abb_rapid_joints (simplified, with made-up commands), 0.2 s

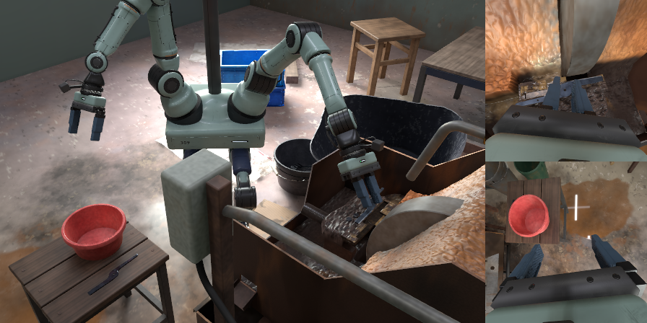R joints 60 -28 16 136 34 21 142, 228 -404 292, 44 -23 -87, -56 -82 -7, 94. L joints -1 22 -22 86 137 -10 40, 543 427 253, 64 30 -70, 42 -91 0, 25. Torso joints 5. Camera 1415 55 1007, -82 3 -58, 4 100 0
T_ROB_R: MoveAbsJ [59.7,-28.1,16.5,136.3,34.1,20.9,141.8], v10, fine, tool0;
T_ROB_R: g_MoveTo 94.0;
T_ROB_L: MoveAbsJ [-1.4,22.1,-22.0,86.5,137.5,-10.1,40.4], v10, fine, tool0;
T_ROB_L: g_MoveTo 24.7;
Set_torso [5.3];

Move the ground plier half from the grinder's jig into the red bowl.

T_ROB_L: MoveAbsJ [-15.7,12.2,-31.8,97.7,126.7,-11.3,47.8], v300, fine, tool0;
T_ROB_L: g_MoveTo 0.5;
